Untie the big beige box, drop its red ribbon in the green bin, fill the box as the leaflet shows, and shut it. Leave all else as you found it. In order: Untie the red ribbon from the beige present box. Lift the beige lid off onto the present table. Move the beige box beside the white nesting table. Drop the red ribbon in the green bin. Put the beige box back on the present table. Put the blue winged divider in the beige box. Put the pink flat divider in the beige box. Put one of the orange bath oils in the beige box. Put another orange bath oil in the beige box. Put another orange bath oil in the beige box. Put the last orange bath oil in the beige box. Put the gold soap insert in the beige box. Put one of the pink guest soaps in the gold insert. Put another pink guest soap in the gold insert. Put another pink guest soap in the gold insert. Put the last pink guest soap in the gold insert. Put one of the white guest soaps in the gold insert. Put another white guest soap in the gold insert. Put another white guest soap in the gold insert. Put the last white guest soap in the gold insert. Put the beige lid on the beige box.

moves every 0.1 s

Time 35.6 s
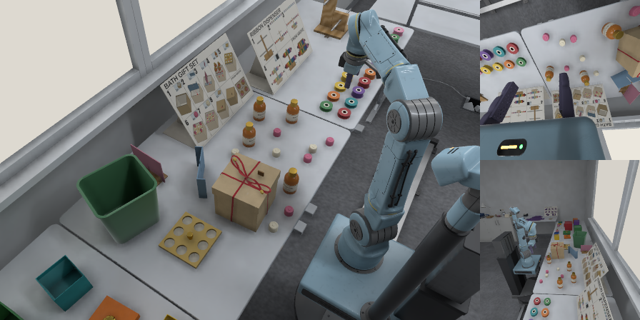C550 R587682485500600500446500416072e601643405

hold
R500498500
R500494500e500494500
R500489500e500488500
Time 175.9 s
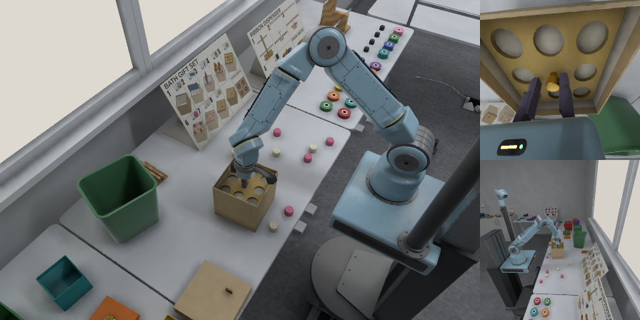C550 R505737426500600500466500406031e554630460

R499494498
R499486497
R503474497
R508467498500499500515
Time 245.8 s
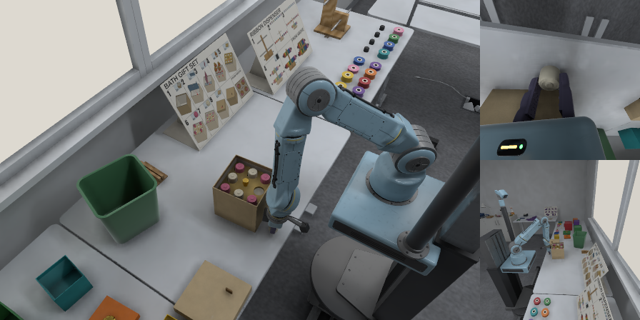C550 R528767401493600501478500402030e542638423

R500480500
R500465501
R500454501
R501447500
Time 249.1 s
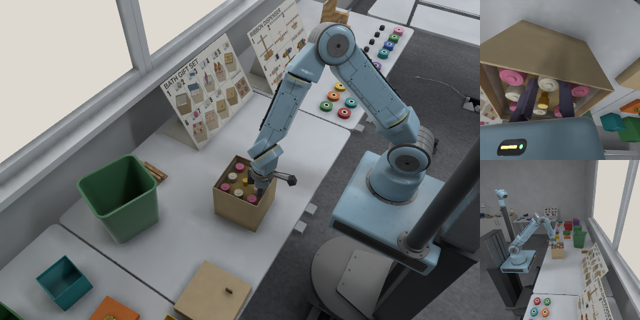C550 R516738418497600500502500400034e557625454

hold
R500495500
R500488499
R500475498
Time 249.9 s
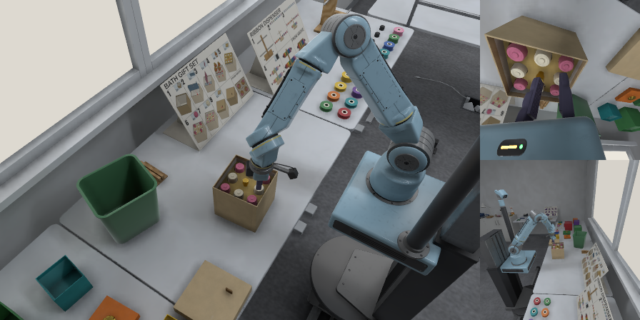C550 R514722411496600500497500400023e563619452

R483511450500511499500
R483515449500511499500
R483516449500512500500e472523466
R483516450500512500500
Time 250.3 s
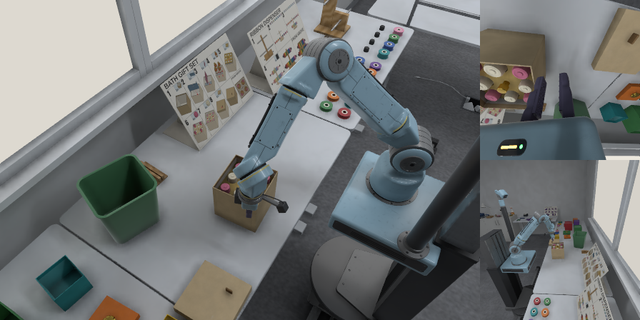C550 R506728389498600501480500402022e551627437

R483517450499511499500
R483516450499511499500
R483516450499511500500
R483516450500512500500
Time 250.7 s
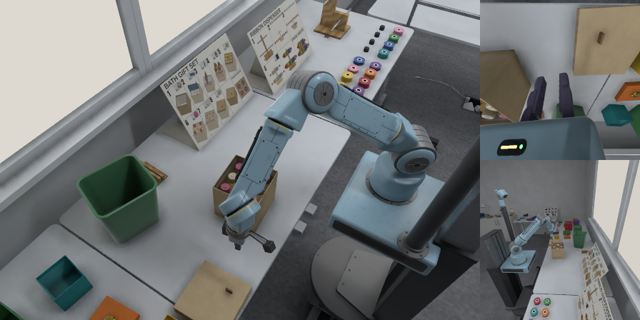C550 R499735367499600500464500407022e542638420

R484517452500513500500
R486522457499511500500e488533466
R489530467499506500500e488535473
R492532480500503500500e490531481
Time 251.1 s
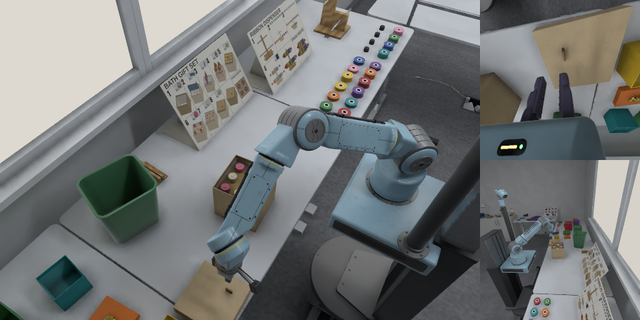C550 R493745349500600500450500413022e537653404

R496526491
R498516498
hold
R500501500
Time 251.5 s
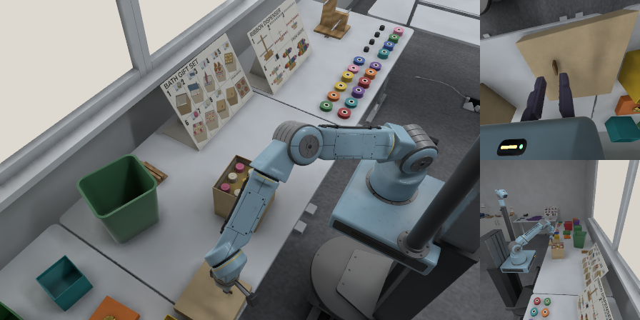C550 R491753347500600501449501414022e535659401

hold
hold
hold
R501507501
R502513501500499500500
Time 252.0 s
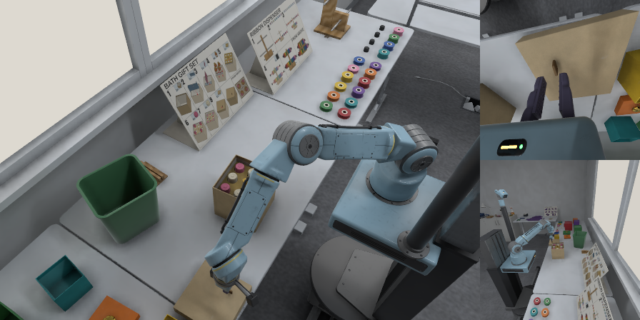C550 R492754347500600500449500414022e535660401

R502517501
R501515501
R501512502
R501507503
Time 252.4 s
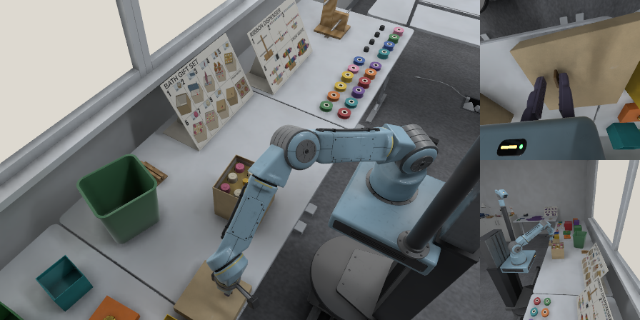C550 R492760347500600500450500413022e533663401

hold
hold
hold
R500500500500500500478
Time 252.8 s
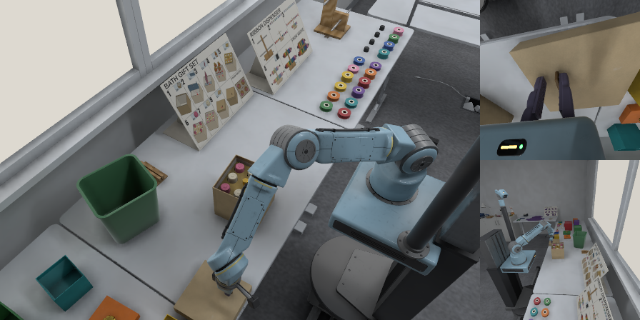C550 R493761348500600500450500413022e533663401

hold
hold
hold
hold
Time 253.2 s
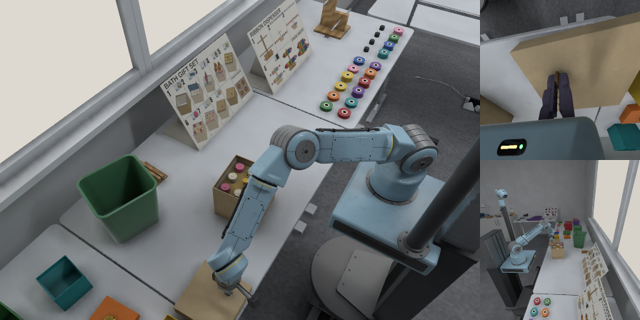C550 R493761348500600500450500413004e533663401

hold
hold
hold
R500492500
R500482500
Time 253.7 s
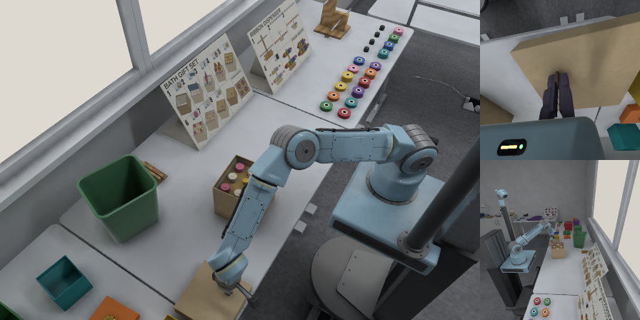C550 R493760348500600500450500413004e534662401

R500467500
R501456500
R501449502e511471510
R502447505
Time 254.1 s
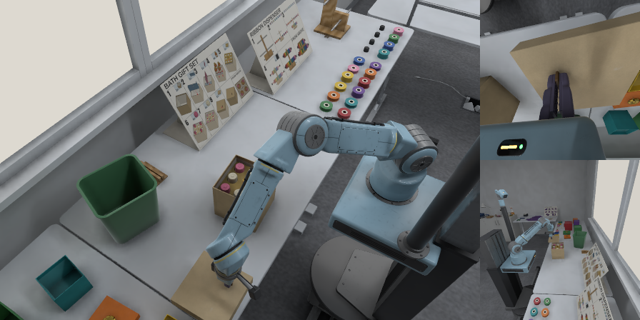C550 R493742348500600500450500413004e538651404

R504450514
R507456523
R509468536
R512480544500499500500
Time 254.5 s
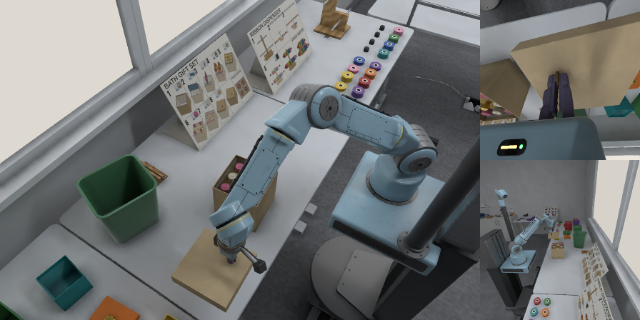C550 R495724358500600500450500413004e544637413

R514487549e515474539
R514491550e515478539
R514493551
R514493551500499499500
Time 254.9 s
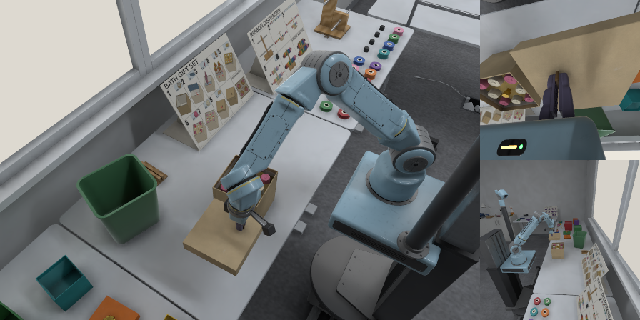C550 R501719377499600500451500413004e551626430

R514493551
R514494551
R514493551
R514493551e523486529
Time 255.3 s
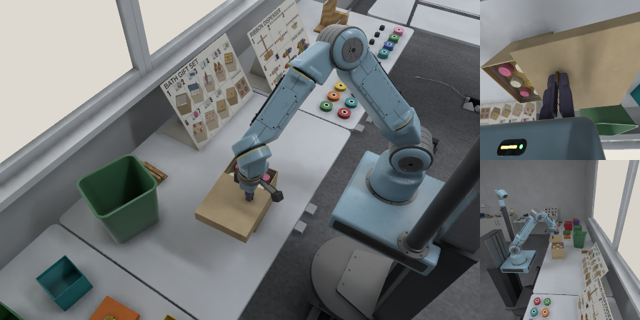C550 R508716402500600500452500412004e561618443

R514493551501499500500e524487529
R514494550
R514498547
R513503543
